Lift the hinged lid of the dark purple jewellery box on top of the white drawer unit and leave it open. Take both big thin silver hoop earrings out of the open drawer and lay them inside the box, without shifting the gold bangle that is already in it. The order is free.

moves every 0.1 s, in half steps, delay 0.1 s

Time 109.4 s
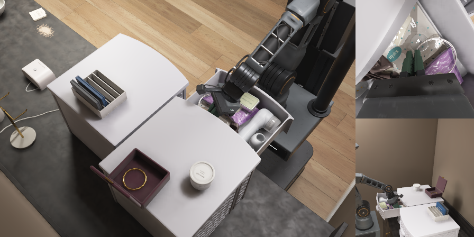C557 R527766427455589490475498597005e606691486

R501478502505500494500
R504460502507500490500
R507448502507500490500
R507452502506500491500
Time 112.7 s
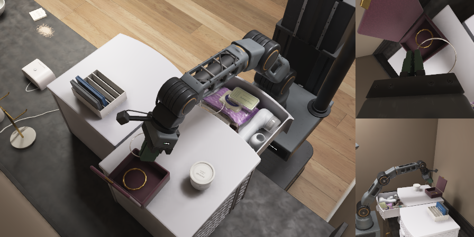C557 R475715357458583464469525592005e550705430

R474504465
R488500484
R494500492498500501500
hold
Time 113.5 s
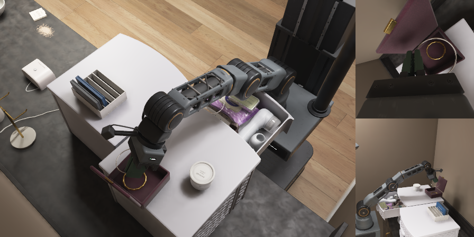C557 R470716350457581461469527591004e544714423

R501524502
R504544505498498501500
R506562508497498502500
R506572508
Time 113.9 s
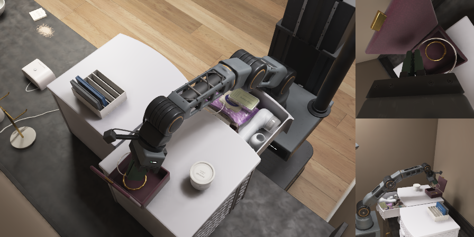C557 R470724351457581459467528590004e549706429

R504568505
R501556502
R501542502
R501528502
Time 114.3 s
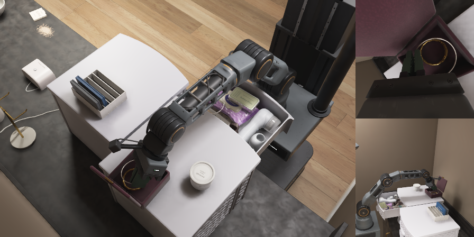C557 R471736352457580459467528590004e552703432

R500518500500500500510
R500510500500498500505
hold
R500500500500500500500
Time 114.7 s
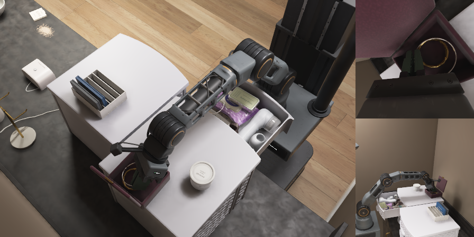C557 R471739352457580459466528590005e552703432

hold
hold
hold
hold
R500486500
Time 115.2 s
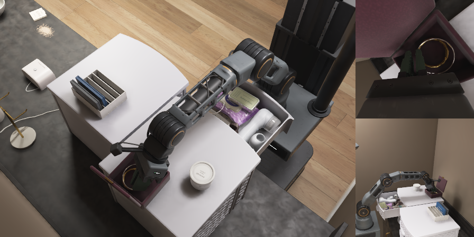C557 R471739352457580459466528590009e552703432

R500468500
R504442505
R508428511502500499511
R526440535505500496500
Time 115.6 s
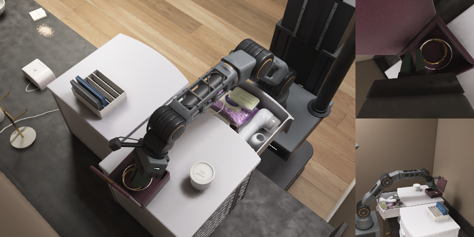C557 R472728353457581459466528590009e552703432

R545468561509500496500
R564488582511498494500
R570498590512498493500
R572504593512500493500
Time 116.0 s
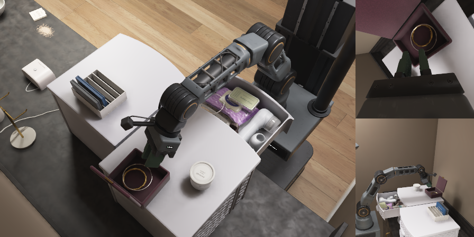C557 R483724368461585464467523591020e563693444

R571504595514500495500
R572504596514500492500
R572504596514498492500
R573504595514498492500
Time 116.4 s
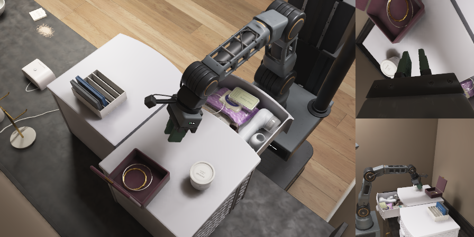C557 R498725387464589472467516593020e578687459

R575502597514500492500
R572504593514500492500
R572504596514500492500
R572506596514498492500
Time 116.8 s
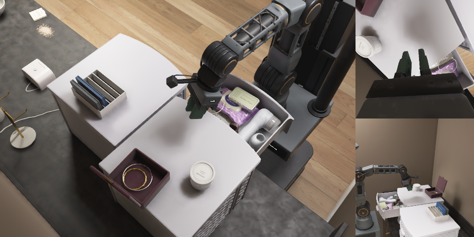C557 R513726407469593480467509594020e592686472

R571514592515498494500
R564540582515500494500
R551568569514500492500
R536588548512500493500
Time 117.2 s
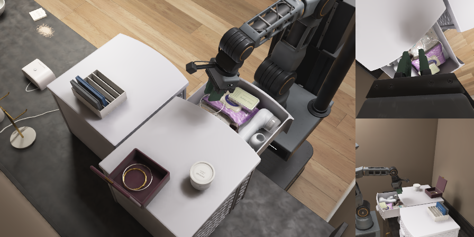C557 R527733424473596489467502594020e605690482

R523590530509500496500
R513570518505500496500
R507542510503500498500
R502520503
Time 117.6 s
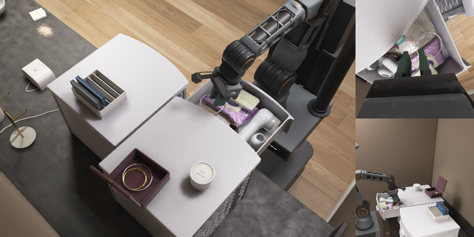C557 R530748428476597493467498594020e608691484

R501510502
hold
hold
hold
R499508498498500501500
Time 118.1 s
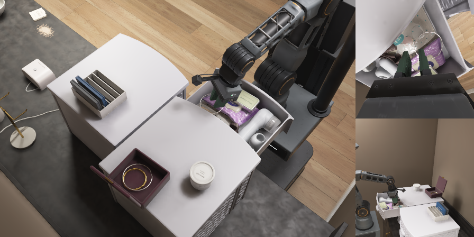C557 R530749429476597493467498594020e608691484

R496520498498500504500
R493540498495500506500
R493554498493500510500
R496552498493500510500
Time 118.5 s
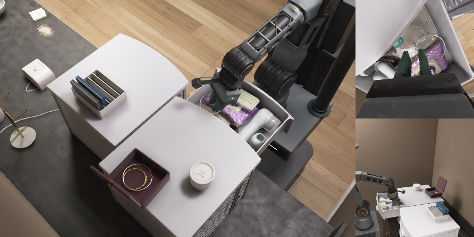C557 R529757428472595490467500594020e608691484

R496544498494500509500
R496530498495500506500
R497520500
R500510500
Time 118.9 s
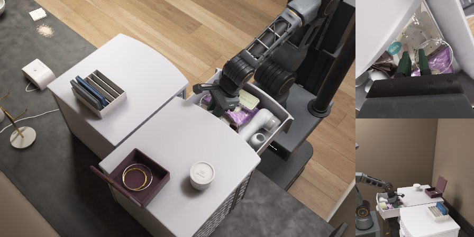C557 R528764428467594487467501594020e608691484

R500504500498500501500
hold
R500500500500500500480
hold
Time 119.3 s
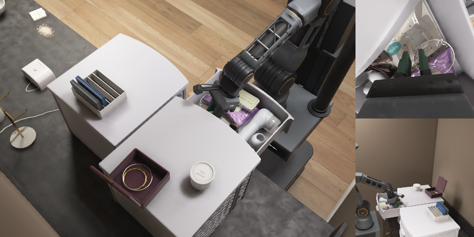C557 R528764428467593487467502594020e608691484

hold
R500498500
hold
hold
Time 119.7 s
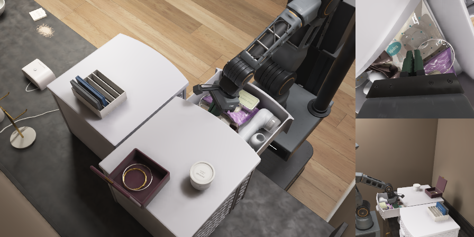C557 R528764428467593487467502594003e608691484

R500498500
R501490502502500499500
R503478500504500495500
R504460502506500491500
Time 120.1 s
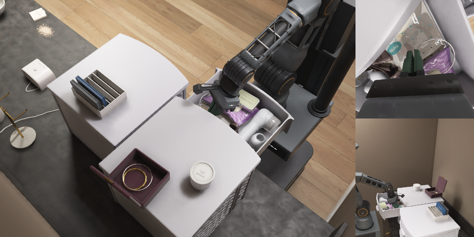C557 R529762428468594488467501594003e608691484

R504448502506500491500
R504454502504500495500
R503468500
R500484500
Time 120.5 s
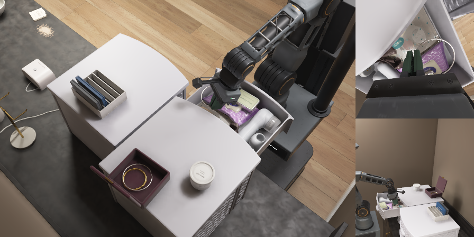C557 R529753428472596490467500594003e609691485

hold
hold
hold
R500486500
R498468497
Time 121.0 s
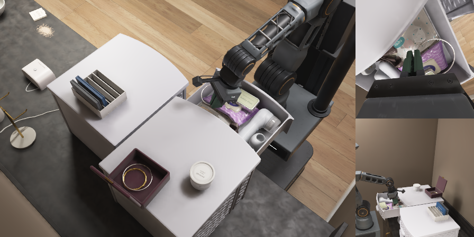C557 R529752428472596490467500594003e609691485

R495438494498498501500
R493414490496498501500
R488396484494498502500
R480396473494498502500
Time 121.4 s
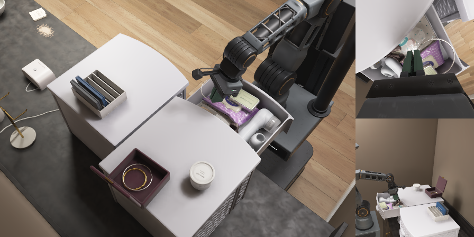C557 R528738427472595488466501594003e609691485

R463412450494498502500
R447434429492496503500
R436458411491496504500
R431472404491496504500
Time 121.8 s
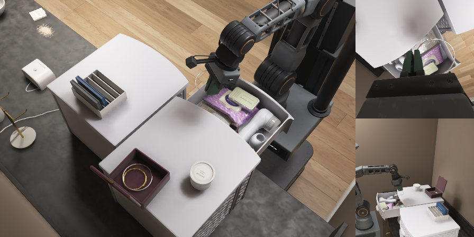C557 R520721416470594483464505593003e597687476

R431482404491496504500
R428484404491496504500
R430486403489498506500
R430490403490498503500
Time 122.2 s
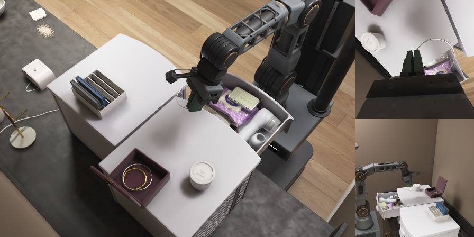C557 R506716396468592477461509592003e581686462

R430496403490496503500
R428500404491496504500
R427504402491496504500
R428504404491496504500
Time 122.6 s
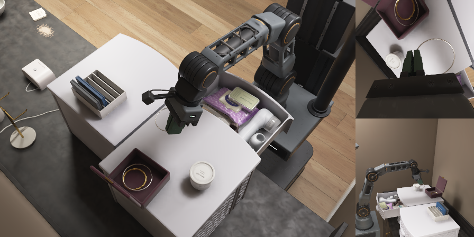C557 R491715377467590471459514590003e565692446

R431506407491496504500
R438504414491498504500
R455504436
R473504460497500502500
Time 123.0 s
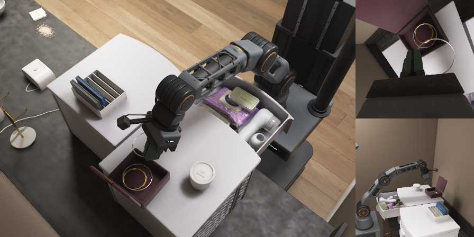C557 R478716359466587465457518588003e550705430

R486500481
R493500490498498501500
hold
hold
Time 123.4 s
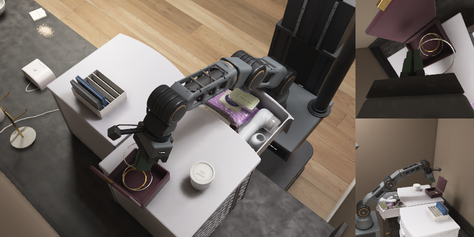C557 R475716355465587464456519588003e547710427

hold
R498510497
R494522495500502500500
R489544488
